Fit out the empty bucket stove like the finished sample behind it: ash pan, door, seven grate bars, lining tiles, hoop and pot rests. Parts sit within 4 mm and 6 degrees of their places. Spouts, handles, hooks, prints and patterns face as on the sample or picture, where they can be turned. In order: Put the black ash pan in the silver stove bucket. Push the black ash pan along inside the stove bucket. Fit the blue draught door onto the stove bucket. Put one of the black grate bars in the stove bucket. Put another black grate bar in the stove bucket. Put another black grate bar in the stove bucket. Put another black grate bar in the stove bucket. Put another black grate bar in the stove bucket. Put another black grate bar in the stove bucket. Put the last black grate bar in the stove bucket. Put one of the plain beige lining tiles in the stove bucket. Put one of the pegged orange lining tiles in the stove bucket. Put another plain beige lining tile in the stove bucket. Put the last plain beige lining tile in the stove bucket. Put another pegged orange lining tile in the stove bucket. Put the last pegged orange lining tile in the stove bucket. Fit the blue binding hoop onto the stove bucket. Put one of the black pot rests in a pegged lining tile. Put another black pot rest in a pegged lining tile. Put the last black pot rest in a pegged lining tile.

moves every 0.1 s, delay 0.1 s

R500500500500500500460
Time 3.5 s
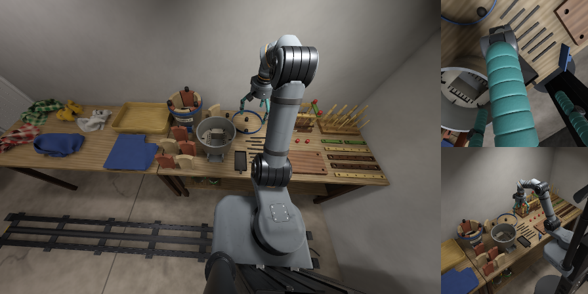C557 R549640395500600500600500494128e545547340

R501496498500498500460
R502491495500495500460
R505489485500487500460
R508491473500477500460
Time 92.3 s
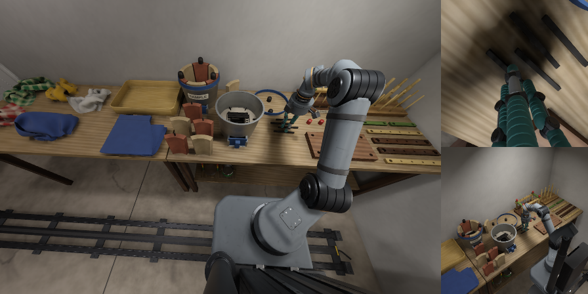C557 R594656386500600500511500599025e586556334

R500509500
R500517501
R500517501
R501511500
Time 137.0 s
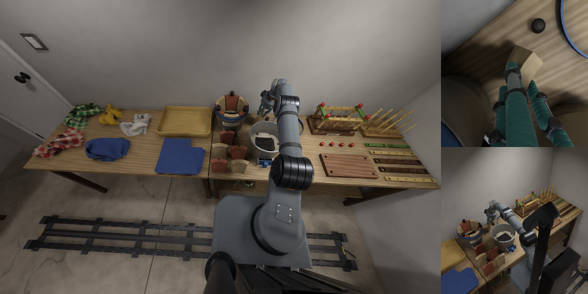C557 R578688449496595530600502509032e571602371

hold
hold
hold
hold
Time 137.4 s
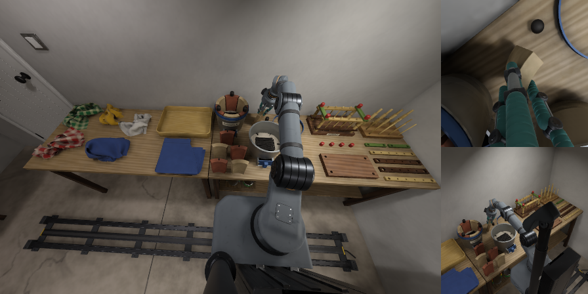C557 R578686449495595530600502509032e572601370

hold
R500497500
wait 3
R500490500
R500480499500502501500
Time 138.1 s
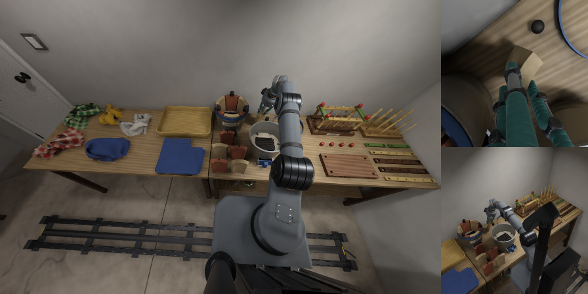C557 R578685449495595530600502509032e571600370

R500465497500504501500
R500454493500506502500
R500448490499511504500
R500449485498517506500e503465487
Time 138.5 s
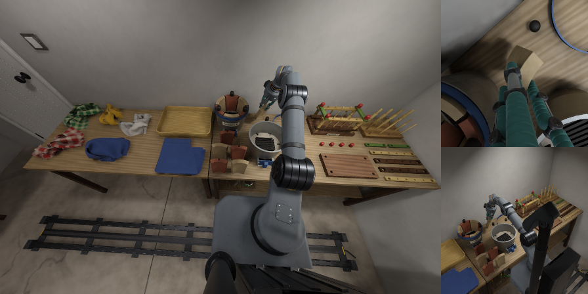C557 R578667447495595529600505498032e572587368

R500456482498522507500
R500464479498524508500
R499473478497525509500
R499478479497525508500
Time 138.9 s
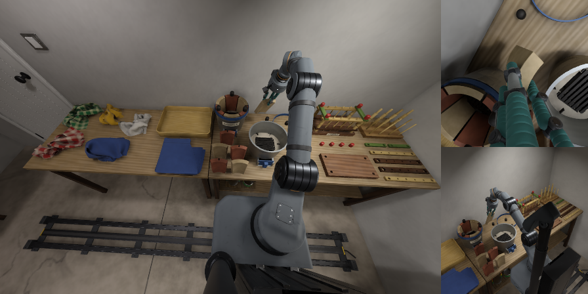C557 R577651438494596528592516464032e572572360

R500483479497525508500
R500486479497525508500
R500489478497525508500
R499491479497525508500
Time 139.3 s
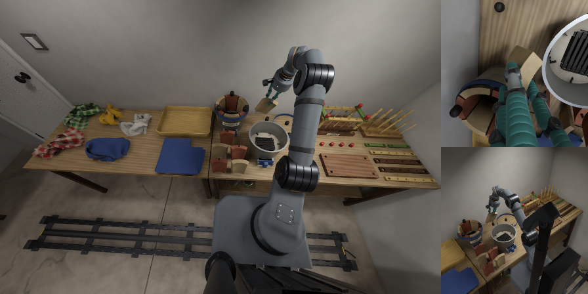C557 R577646429494596526569523432032e572562353

R499493479496525508500
R499494479496525507500
R499495479497525507500
R500496479497525507500
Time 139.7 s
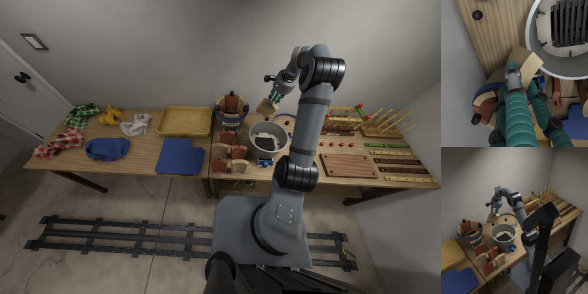C557 R577644422493597524541525412032e572557349

R500497478496525507500
R499498479496525507500
R499498479496526507500
R499498479496526507500
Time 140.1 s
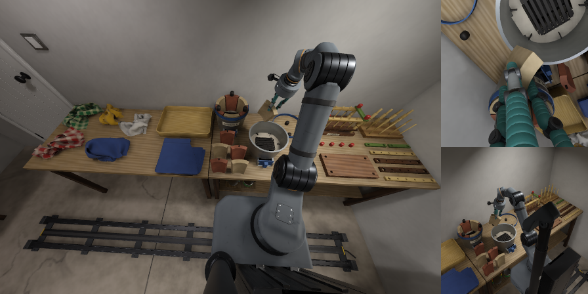C557 R577643411492597522497522402032e570550341

R500498479497525507500
R499498479496525506500
R500498479496525506500
R499499479496525506500
